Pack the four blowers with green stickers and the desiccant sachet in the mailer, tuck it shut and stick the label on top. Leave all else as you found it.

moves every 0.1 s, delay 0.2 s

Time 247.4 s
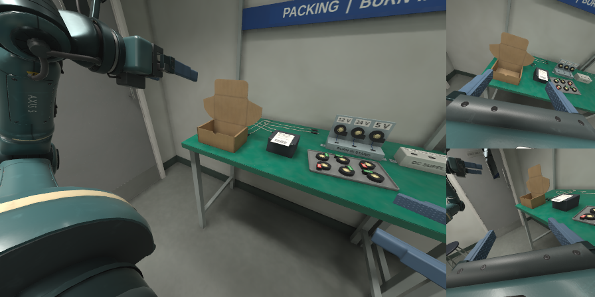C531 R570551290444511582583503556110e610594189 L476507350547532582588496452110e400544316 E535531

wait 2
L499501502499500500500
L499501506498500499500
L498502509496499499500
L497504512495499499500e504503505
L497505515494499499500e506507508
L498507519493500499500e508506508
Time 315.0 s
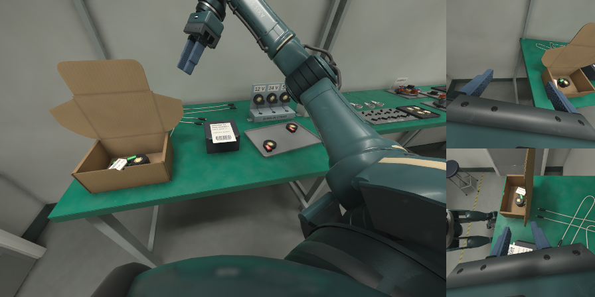C541 R477522363448580469449500586042e552524341 L366534301505550586600500494110e377539187 E469540

R500500499500500499497
R500501500
R499500500501500500497
B500503497
R500500500500500500497 B500507493
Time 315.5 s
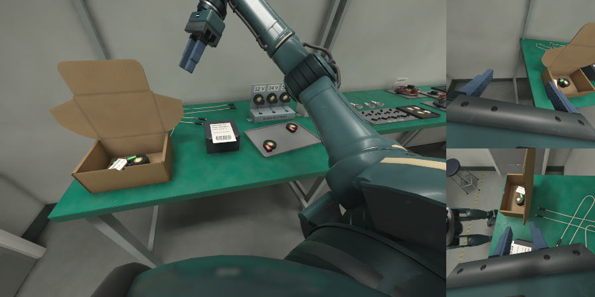C541 R478522363449580469448501586036e551523341 L366534301505550586600500494110e377539187 E469540

B500513487
B500518482
B501523478
B501527474
B502531471
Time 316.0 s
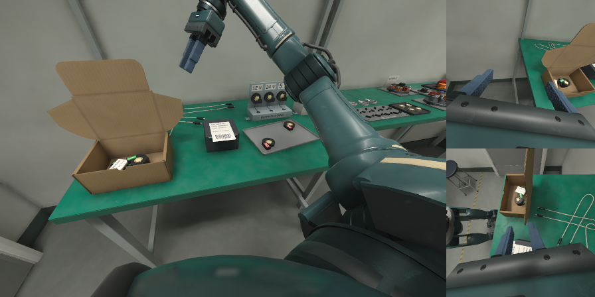C541 R477522363449580469448500586030e551523341 L366534301505550586600500494110e376539187 E469540

B502533469
B502535466
B501535465
B502536465
B502535466
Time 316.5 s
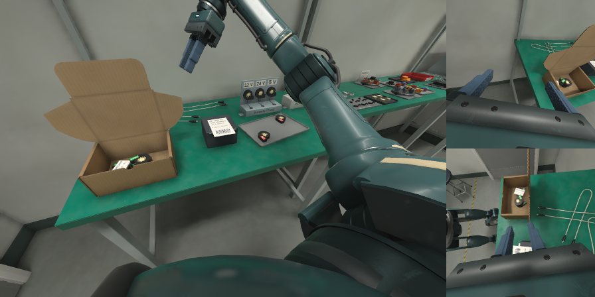C541 R477522363449580469448500586030e551523341 L366534301505550586600500494110e377539187 E469540

B502534467
B501531470
B501528473
B501525476
B501520480
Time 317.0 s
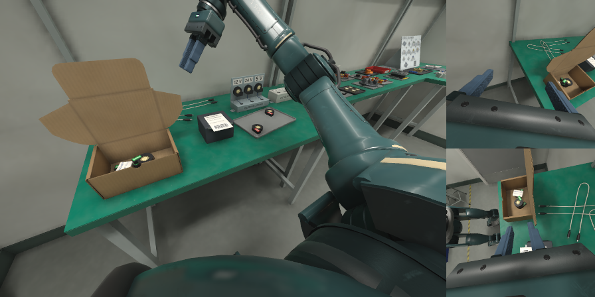C541 R477522363449580469448500586030e551523341 L366534301505550586600500494110e377539187 E469540

B501515485
B500510490
B500505495
hold
hold
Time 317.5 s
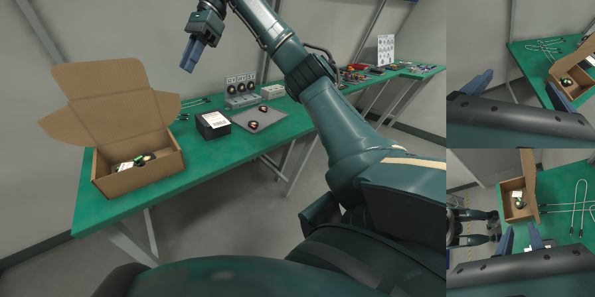C541 R477522363449580469448500586030e551523341 L366534301505550586600500494110e377539187 E469540

hold
hold
R500501500 L500501500
R500506500e500506500 L500506500e500506500
R500514500e500514500 L500514500e500514500
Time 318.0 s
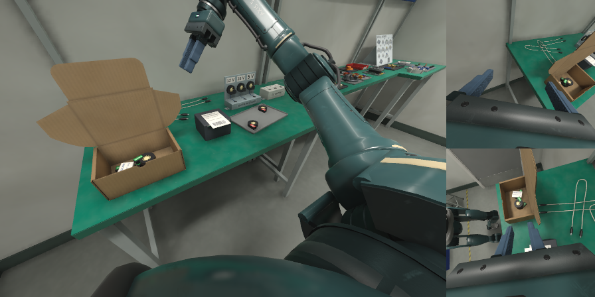C541 R477522363449580469448500586030e551523341 L366534301505550586600500494110e377539187 E469540

R500517500e500517500 L500517500e500517501
R500512500e499513500 L500512500e500514501
R500505500 L500505500
R500501500 L500501500
hold
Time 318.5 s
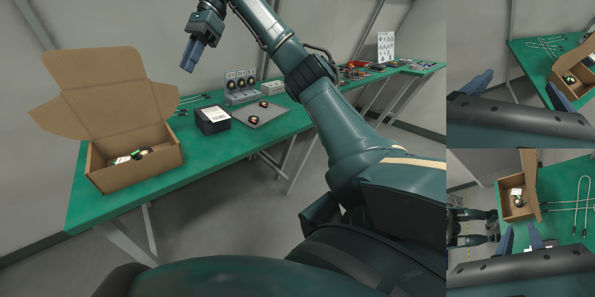C541 R477522363449580469448500586030e551523341 L366534301505550586600500494110e377539187 E469540

hold
hold
E510497
E535491
E567483
E593477
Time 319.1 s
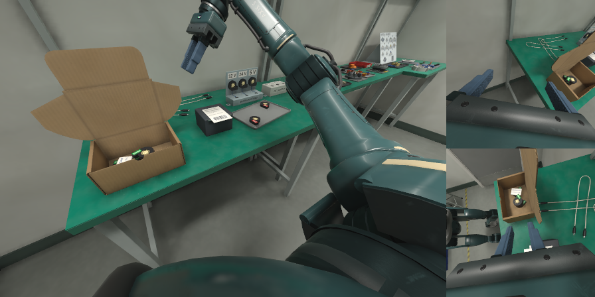C540 R480523364448580470450500587030e553524340 L367534304507550586600500492110e376539189 E471540

E601475
E588478
E558486
hold
hold
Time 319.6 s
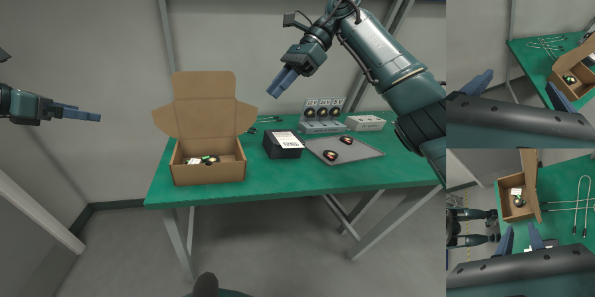C534 R542525359440580496494500600030e597526305 L414537356545550574586500448110e371541250 E497533

hold
hold
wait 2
R505498493e508497494 L507498495499503501460
R511495485e517496487 L516496489499506502460
R520491476e523499482 L527494480498509504460
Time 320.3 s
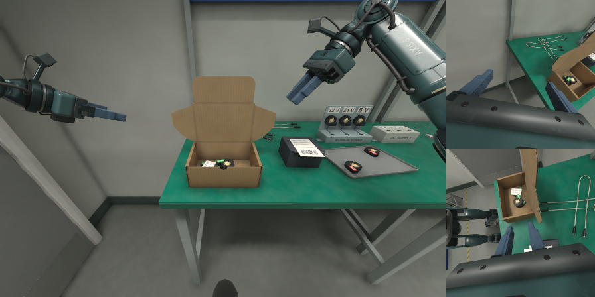C533 R550525356440580500501500600030e601526299 L422537361549550571582500443110e372542258 E501533

R526489468e527501478 L535493474497512505460
R531488462e531498471 L542491470497514505460
R530489465e528497470 L544490469497516506460
R517500486499501500500e513501487 L544490468497517506461
R502512512e498504503 L543491471496517506500
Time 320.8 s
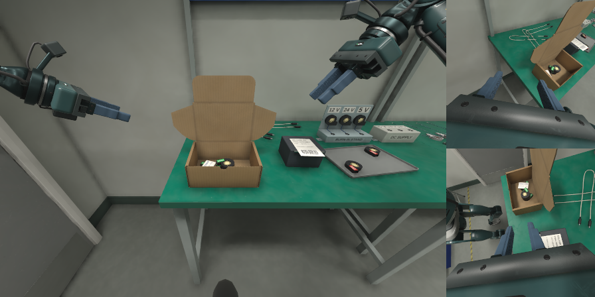C533 R562520342440580501501500600030e615525288 L438533350557557559570503429069e373540261 E501533

R487519532 L537493479496517506500
R479519541 L529495488496517506500
R476520543 L519497501496517507500
R476521542 L510500514496517507500
R480520535 L499503528496517506500
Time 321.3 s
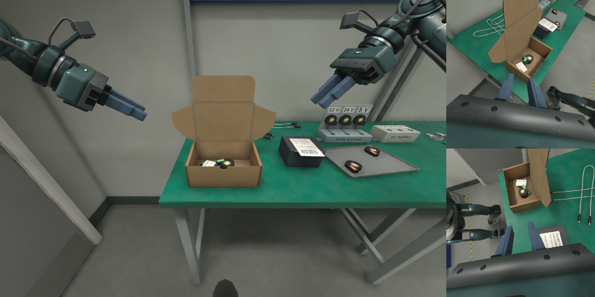C533 R561525349440580500502501600030e612525290 L459529337565567535543505410030e380537275 E501533

R482518528501501500500 L490504539496517506500e529489531
R486516521 L486506543497515506500
R490512514 L486507542498514505500
R495507508 L493511537498510504500
L501515532499506503500
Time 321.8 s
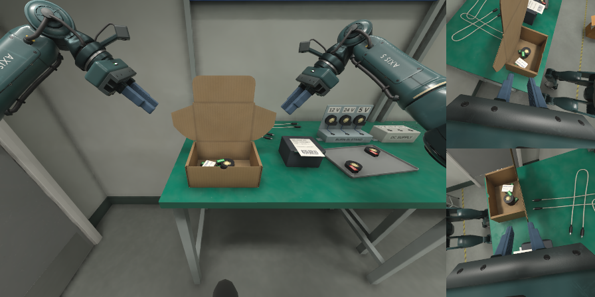C533 R551536366440580501502501600030e598526301 L458530352563577509512502401030e395531292 E501533

L506515524
L507513517
L505508509
L502503503
hold
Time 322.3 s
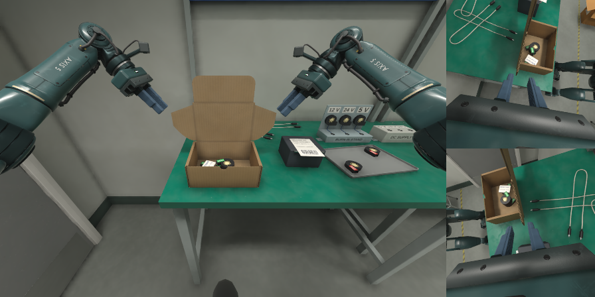C533 R550537368440580501502500600030e597527302 L458537368561580501501500400030e410528302 E501533

hold
R495505500500502500497 L505506502500501500497
R489510500500504500500 L511513503501501500497
R485517501499503500497 L515520503501501501497
R484520501 L516521501500500500497
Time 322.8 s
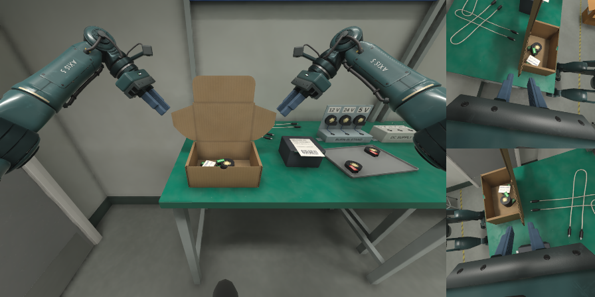C533 R549538368440580502503500600027e597527302 L459538369560580501501500400029e410529303 E501533

R486519501500500500497 L514518500
R491513501 L510513500500500500497
R496506500500500500497 L505507500
R498502500 L502502500500500500497
R500500500500500500496
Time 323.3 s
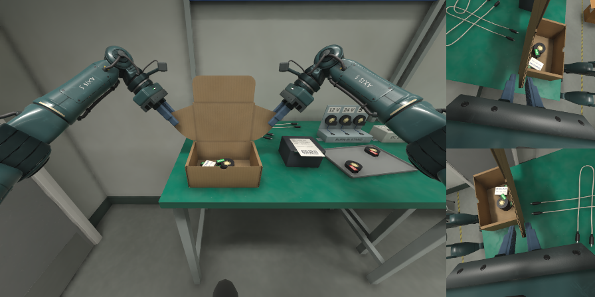C533 R541547369440580503506501600021e598532302 L467548369560580501500501400021e410535304 E501533

R500500500 L500499500500500500497
R500500500500500500497 L500500500
R500501500 L501501500500500500497
R500501500500500500497
L500500500500500500497
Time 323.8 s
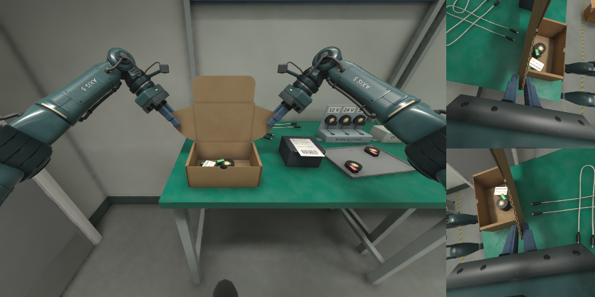C533 R541547369440580503506501600011e598533302 L467548369560580501500501400015e410535304 E501533

R500500500500500500497
L500500500500500500497
hold
hold
hold
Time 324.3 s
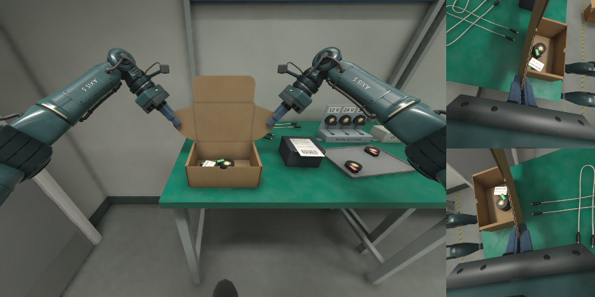C533 R541548369440580503506501600002e598533302 L467549369560580501500501400003e410535304 E501533

R499500498500502500506 L500500499501497500500
R499500497500506500500 L500500498501494500500
R498500495500510500500 L501500496500489500500
R498500494499513500500 L501500494500486500500
R497500492500516500500 L501500493501484500500
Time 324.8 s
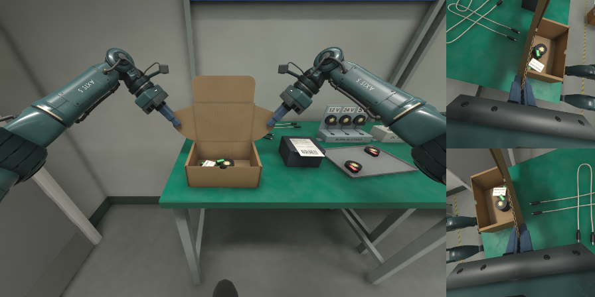C533 R541548368441580507513500599002e600533301 L467549368560580505507501400003e409536303 E501533

R497500492500517500500 L502500493501482500500
R497500492499517500500 L503500493500482500500
R496500493499517500500 L504500493500482500500
R496500493499517500500 L504500493500482500500
R495500493500518500500 L504500493500482500500
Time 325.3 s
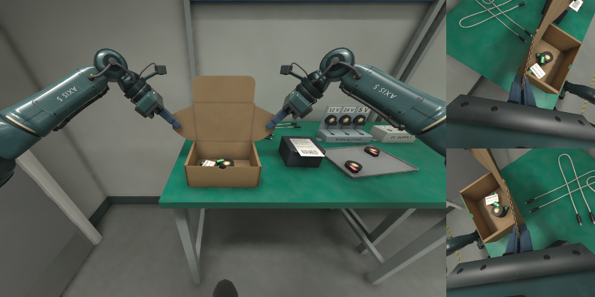C533 R540548364445580525542500591002e609534295 L468549364556580523538501407003e399538297 E501533

R495500493500518500500 L505500494500482500500
R494500494499517500500e504491495 L505500494500482500500
R494500494499517500500 L505500494500482500500
R494500495500517500500 L506500494500482500500
R494500495500517500500 L506500495500482500500
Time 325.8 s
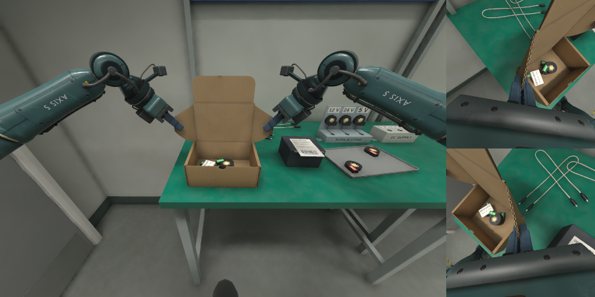C533 R537548360457580542570500572002e613532291 L471549361545579541567500426003e394536293 E501533

R493500496499517500500 L506499496500483500500
R493500496499518500500 L507499496500483500500
R493500496499518500500 L508500496500482500500
R493500497500517499500 L508500497500482500500
R493500497500517499500 L508500497500482500500
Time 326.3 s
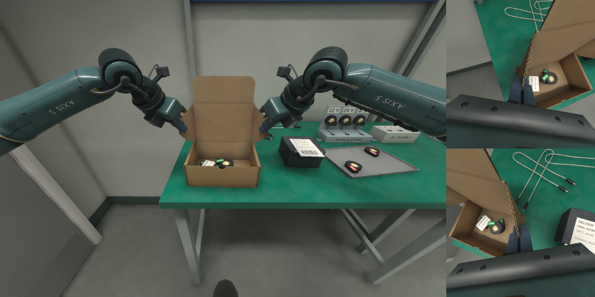C533 R534548358473580554589501545002e611528292 L474549358529579554588500452003e396533294 E501533

R492500497501517500500 L508500497500482500500
R492500498501517500500 L508500497500483500500e516488509
R492501497503517500500 L508501498501483500500
R493502497505516500500 L508501497503483500500
R493505495508514501500 L507503496506484499500
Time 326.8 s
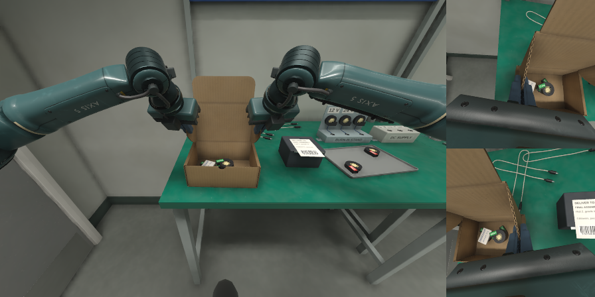C533 R530548356492579560599500513002e603523297 L478549356510579561599500484003e404528299 E501533

R494506494511512501500 L506504495509486499500
R496508493513509500500 L504506494513490499500
R498509493516505500500e499502501 L502509493516495500500
R500511493517501500500e504504499 L500510492517499501500
R501511492516498499500 L499511492517501501500
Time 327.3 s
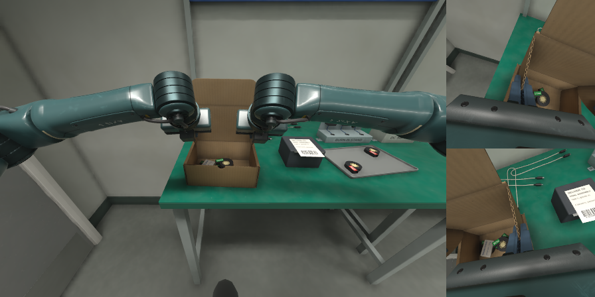C533 R527551353506566575599502490003e597521300 L482552354495566575600498509003e411527303 E501533

R502511493516497498500 L499511494517503502500
R502512494516497498500 L498512495517504503500
R502511495515496498500 L498512496516504503500
R502510496513496498500 L498510496514503503500e497506499
R501508497510497499500 L499508497511502503500e502492500
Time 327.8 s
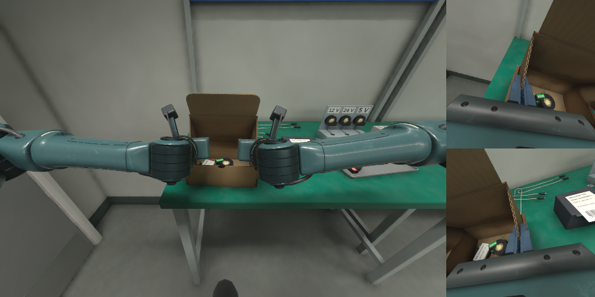C533 R527557350503538593600502496003e600526300 L481558350498538592600497504003e407533302 E501533

R501505498506499499500 L500505499507501502500e504479500
R500502498503499500500 Le504483500
R500501499 L500501500501500501500
hold
hold
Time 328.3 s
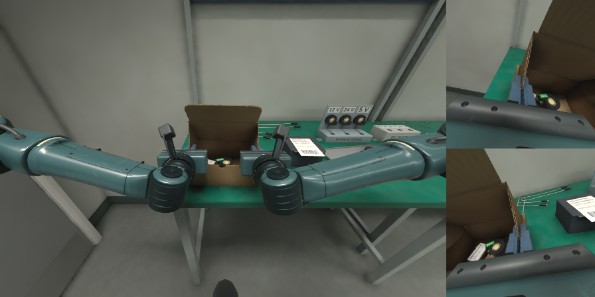C533 R528559349501524597600500499003e600530300 L481560349500524597600499500003e407528301 E501533

L500500501500499501515
hold
hold
R500500499499500500500
L500499499499500500500
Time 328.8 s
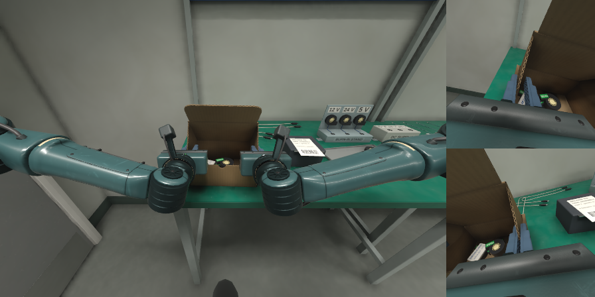C533 R528559349500524597600500500002e601530300 L480560349500524597600500500018e408528301 E501533

L500495496497501500500
L500489492495502501527
L500484489493505503500
L499480487492509504500
L499478486491513505500
